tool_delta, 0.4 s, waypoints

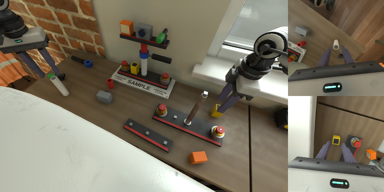R 304 434 279, -1 100 0, -33 0 -94, 51. L -382 373 387, 0 100 0, -95 0 -30, 45. Base. Head 28 54. Camera 515, 0 81 59, 100 0 0

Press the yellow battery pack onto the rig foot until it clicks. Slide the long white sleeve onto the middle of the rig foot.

R501500509500500500500 L498501513500500500500 B500500500
